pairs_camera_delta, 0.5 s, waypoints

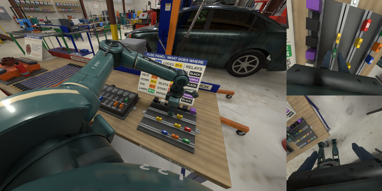R 395 6 62, 0 77 64, 73 44 -52, 110. L 160 86 554, 0 77 64, -42 58 -70, 22. Base. Head 43 40. Camera 485, 0 -77 -64

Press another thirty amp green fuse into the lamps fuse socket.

R: position x=+0 y=+0 z=+0 | L: position x=+0 y=+13 z=+11 rotation rx=+0.0 ry=-0.2 rz=-0.3 grip=-6 | base forward=-1 left=+0 turn_left=+0.0 | head pan=-0.1 tilt=-0.1
